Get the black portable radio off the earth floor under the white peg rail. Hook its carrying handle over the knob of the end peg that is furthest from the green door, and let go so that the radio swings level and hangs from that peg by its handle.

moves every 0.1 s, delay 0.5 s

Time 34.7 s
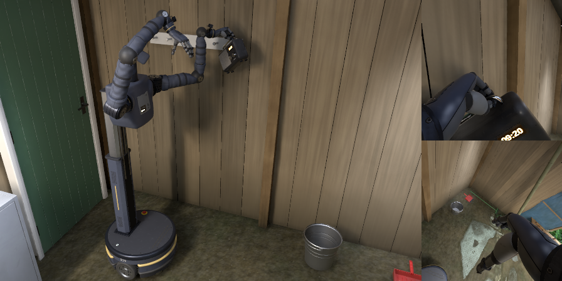C528 R462634755500600500594500465096t515488623i521606624m504606625r487607622l472604602e396626706 L540637871580558485448556435000t512458623i517450624m503453622r490457556l478458551e477703868

L504496504
L502496503
L502496502
L502496501
L501497501
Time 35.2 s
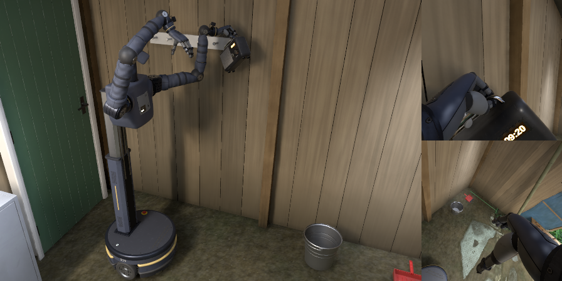C528 R461634754500600500594500465096t515488623i521606624m504606625r487607622l472604602e395626706 L544635876580558485448556435000t512458623i517450624m503453622r490457556l478458551e477701868

L500497501
L499498501500498500500
L499497501500497500500
L499497501500495501500
L500497501500493501500
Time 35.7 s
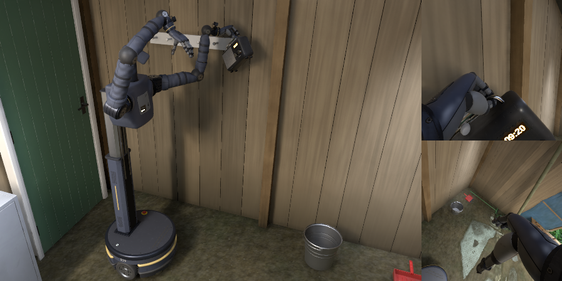C528 R461634754500600500594500465096t515488623i521606624m504606625r487607622l472604602e396626706 L548636878580558485448556435000t512458623i517450624m503454622r490457556l478458551e477700868

L501498501500491502500
L501498502500489502500
L501498503501488502500
L501499503501488502500
L501499502502488502500
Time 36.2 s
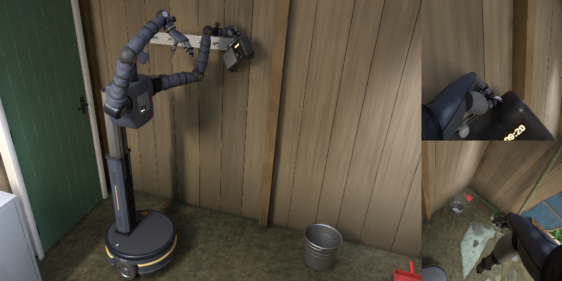C528 R462634755500600500594500465096t515488623i521606624m504606625r487607622l472604602e396626706 L550636879581558489451555433000t512458623i517450624m503454622r490457556l478458551e477700867

L501499502502488503500
L501499503502488503500
L501499502502489503500
L501501502503489504500
L500502502504489506500
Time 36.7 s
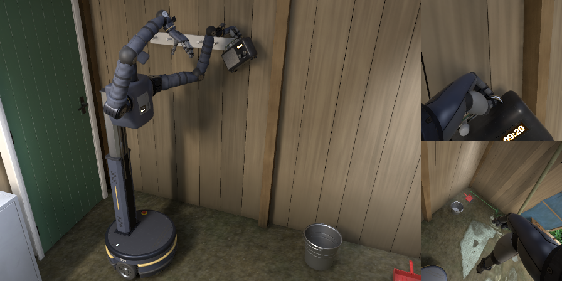C528 R462634754500600500594500465096t515488623i521606624m504606625r487607622l472604602e396626706 L552638882579561506464554424000t512458623i517450624m503454622r490457556l478458551e479698865

L500502503504490507500
L501502502504491507500
L501503502504491507500i502514494
L501504501504491507500
L501504501504493508500
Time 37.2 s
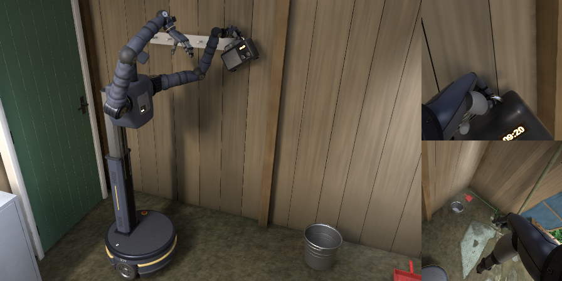C528 R461634754500600500594500465096t515488623i521606624m504606625r487607622l472604602e396626706 L554640885572565525478556420000t512458623i517450624m503453622r490457556l478458551e480696861

L501504501505495509500
L500505501505496510500
L499506501505497511500
L499505501505497511500
L500506501505497511500
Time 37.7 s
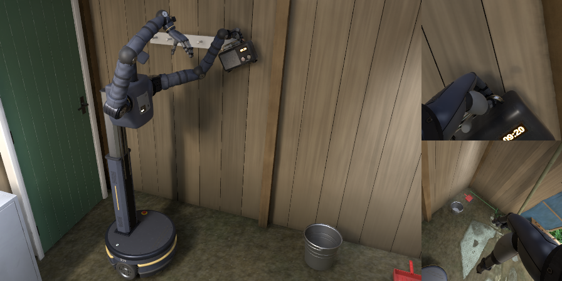C528 R461634755500600500594500465096t515488623i521606624m504606625r487607622l472604602e396626706 L556644888557571542484559421000t512458623i517450624m503453622r490457556l478458551e482692858

L500506501504498510500t506472486
L500506500504498509500
L500505500504498508500
L500504500503498507500
L499503500502499505500
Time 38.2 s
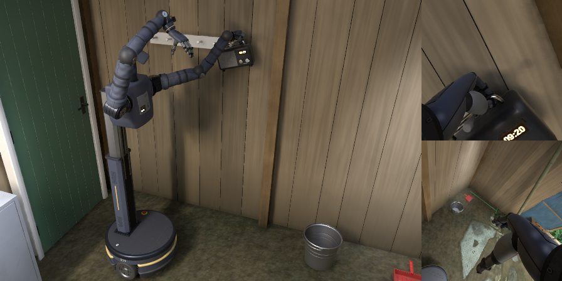C528 R461634754500600500594500465096t515488623i521606624m504606625r487607622l472604602e396626706 L556648890539576553478563426000t513458623i517449624m503454622r490457556l478458551e482690856

L499502500502499504500
hold
hold
hold
L500501500i501500499m500493500
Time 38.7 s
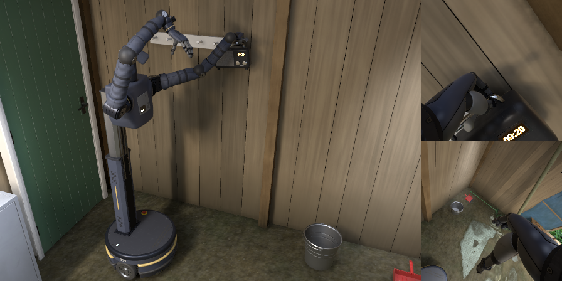C528 R461634754500600500594500465096t515488623i521606624m504606625r487607622l472604602e396626706 L556651891523577560471564429000t513457623i517449624m503453622r490457556l478458551e483689854

Li499494501
Li499494500m501493500
Li498494500m501492501
Li498494499m502491501
Li499494499m501491501
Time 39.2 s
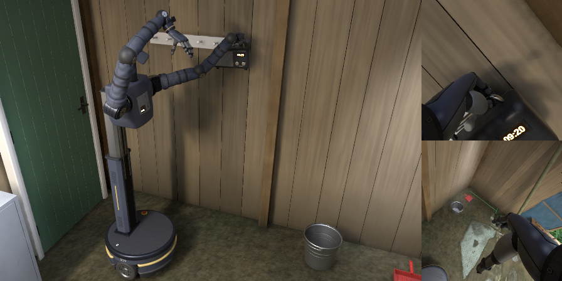C528 R461634754500600500594500465096t515488623i521606624m504606625r487607622l472604602e396626706 L556652892520576561469564430000t513457623i517449624m503453622r490457556l478458551e483689854

Li499494499m501490502
Li499494499m501490502
Lm500490501
Li499499500m500493500
Li499500500
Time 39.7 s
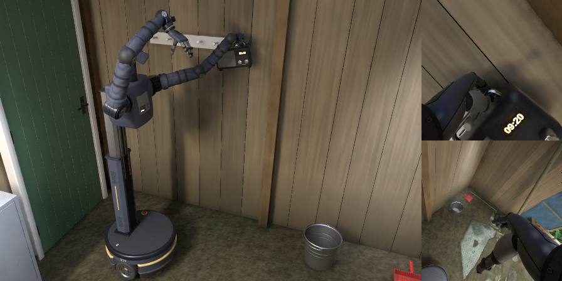C528 R461634754500600500594500465096t515488623i521606624m504606625r487607622l472604602e396626706 L555653892520577561469564430000t515442617i515433626m503439623r490457556l478458551e483690854

Lm501498500
L499497498
L499497496
L498496494
L496493490
